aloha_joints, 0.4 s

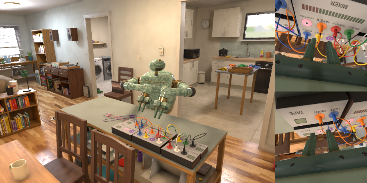R joints 113 1 -90 83 89 -105 119, 637 57 152, 66 -2 -75, 6 100 3, 27. L joints 111 39 -83 73 101 -80 45, 744 249 169, 56 -13 -82, 25 97 1, 27. Torso joints 186. Base. Camera 1964 737 758, -85 -45 -28, -46 89 -3
[1.934, 0.676, -1.454, 1.278, 1.759, -1.404, 0.779, 0.24, 1.970, 0.023, -1.569, 1.445, 1.548, -1.825, 2.085, 0.24, 0.186, 0.000, 0.000, 0.000]

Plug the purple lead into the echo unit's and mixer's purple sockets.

[2.014, 0.744, -1.442, 1.387, 1.849, -1.521, 0.857, 0.24, 2.071, 0.025, -1.536, 1.513, 1.701, -1.932, 2.171, 0.24, 0.186, 0.000, 0.000, 0.000]
